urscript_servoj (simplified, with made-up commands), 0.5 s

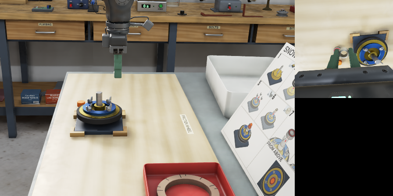R joints -18 36 77 0 67 17, 580 102 135, 0 0 -100, 2 -100 0, 24. Torso joints 436. Base. Camera 581 -1016 500, 7 93 -37, 100 -7 4
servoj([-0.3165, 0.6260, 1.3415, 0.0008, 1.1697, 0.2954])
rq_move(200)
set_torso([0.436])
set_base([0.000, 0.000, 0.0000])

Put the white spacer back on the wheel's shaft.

servoj([-0.1574, 0.5146, 1.5169, -0.0009, 1.1096, 0.1379])
rq_move(252)
set_base([0.000, 0.000, -0.0001])
